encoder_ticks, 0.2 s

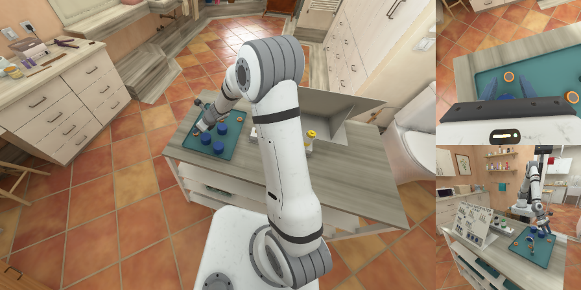R joints -35 37 110 81 22 66, 508 416 922, 16 56 -81, 96 -27 0, 48. Torso joints 529. Camera -7 169 1551, 56 15 -81, 26 -96 0
1647,2474,3297,2968,2296,2804,48,529

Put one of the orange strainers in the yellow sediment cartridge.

1637,2514,3274,3014,2289,2763,48,529
